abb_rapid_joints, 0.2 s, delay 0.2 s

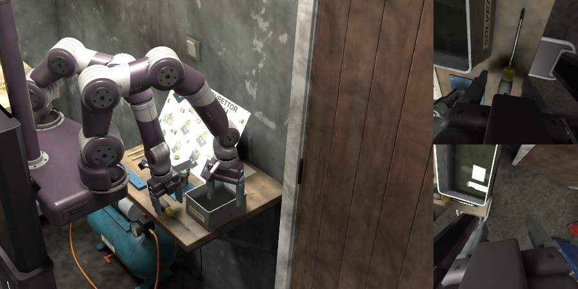R joints 22 4 63 83 0 30 -50, 375 -315 180, 0 0 -100, 48 -88 0, 80. L joints -50 44 44 79 -42 9 1, 322 -93 37, 14 -1 -99, -99 1 -14, 73. Torso joints 860. Base. Camera -500 -1341 1255, 53 64 -55, 77 -63 0
T_ROB_R: MoveAbsJ [21.7,4.3,62.7,83.2,0.0,29.6,-50.1], vmax, fine, tool0;
T_ROB_R: g_MoveTo 79.7;
T_ROB_L: MoveAbsJ [-50.4,44.2,44.4,79.3,-41.7,8.7,0.7], vmax, fine, tool0;
T_ROB_L: g_MoveTo 73.1;
Set_torso [860.2];
Set_base [0.0,0.0,0.0];

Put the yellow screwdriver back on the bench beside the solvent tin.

T_ROB_L: MoveAbsJ [-48.9,42.6,18.6,103.2,-13.0,13.0,-29.3], vmax, fine, tool0;
T_ROB_L: g_MoveTo 80.1;
